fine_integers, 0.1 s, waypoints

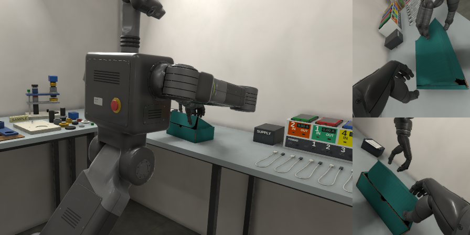R 507 103 115, 37 11 -92, 89 25 38, 56, tips 15 11 124, 21 83 126, 4 83 125, -12 83 121, -28 85 109. L 627 253 113, 3 10 -99, -33 94 8, 39, tips 16 -20 125, 21 -74 126, 4 -74 126, -13 -74 122, -27 -76 109. Base. Camera -603 -760 395, 74 65 -19, 67 -74 5
50749,10288,11534,17329,22903,4601,5622,1505,1148,12435,2082,8279,12584,432,8261,12526,-1248,8273,12149,-2770,8464,10922,62670,25292,11296,-5180,30503,1431,3917,1560,-1995,12472,2065,-7411,12568,420,-7412,12553,-1283,-7426,12179,-2744,-7629,10923,0,0,0

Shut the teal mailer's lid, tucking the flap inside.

50723,10284,11484,17321,22894,4614,5335,1495,1287,12436,2085,8260,12602,449,8242,12529,-1202,8325,12143,-2797,8472,10911,62751,24718,9531,-5092,30517,1576,3920,1544,-2000,12474,2147,-7320,12484,445,-7429,12549,-1281,-7430,12176,-2740,-7646,10923,15,69,0
